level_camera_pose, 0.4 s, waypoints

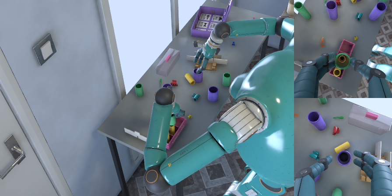R 131 1295 1337, -42 91 3, 5 -1 100, 51, tips 0 -34 145, 12 33 147, -12 33 147. L -10 1262 1019, 8 92 38, 98 0 -20, 29, tips 0 23 145, 12 -22 146, -12 -22 146. Base. Camera 1396, -7 75 66, 100 9 0
R533824584458591503505499600051t500500500i500500500m500500500 L497815505508592538598500480029t500500500i500500500m500500500 B500500500

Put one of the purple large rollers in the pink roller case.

R533832584458591503505499600041t500505500i500496500m500495500 L497819504508593536598500480014t500490497i500508498m500508497
